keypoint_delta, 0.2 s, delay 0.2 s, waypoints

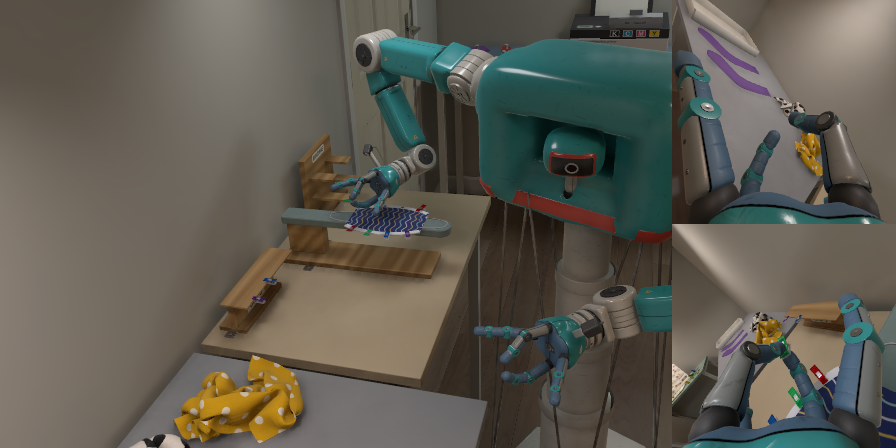R -36 781 1557, -79 14 -60, 5 99 16, 0, tips 0 -7 122, 76 0 121, 0 7 121, -81 0 120. L 188 743 870, -91 9 -41, -9 -100 -3, 18, tips 0 16 123, 95 0 110, 0 -16 123, -96 0 109. Base. Camera 988, -5 48 88, 99 10 0

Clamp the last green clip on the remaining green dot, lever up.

R563505611547498455545489453t500523482i500500500m500470474r495500497 L499500500499496500500505500t500500500i502500498m500500500r500500500 B500500500
